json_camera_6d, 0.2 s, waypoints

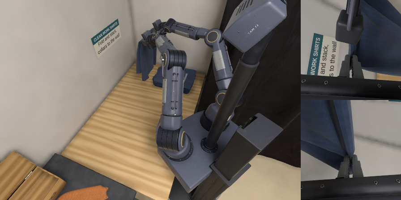R 19 -538 1235, -49 -23 84, -49 -72 -49, 6. L -50 -418 1129, -46 -27 85, 49 72 49, 5. Base. Camera 980, -5 -67 -74
{"right": {"position": [0.019, -0.538, 1.235], "rotation": [-0.718, 0.654, -0.241, -0.491, -0.720, -0.491], "gripper": 0.006}, "left": {"position": [-0.050, -0.418, 1.129], "rotation": [0.740, -0.643, 0.199, 0.491, 0.718, 0.494], "gripper": 0.005}, "base": [0.000, 0.000, 0.000]}

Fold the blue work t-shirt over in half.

{"right": {"position": [0.031, -0.551, 1.246], "rotation": [-0.711, 0.655, -0.256, -0.479, -0.717, -0.507], "gripper": 0.001}, "left": {"position": [-0.037, -0.430, 1.140], "rotation": [0.735, -0.646, 0.205, 0.484, 0.712, 0.508], "gripper": 0.000}, "base": [0.000, 0.000, 0.000]}
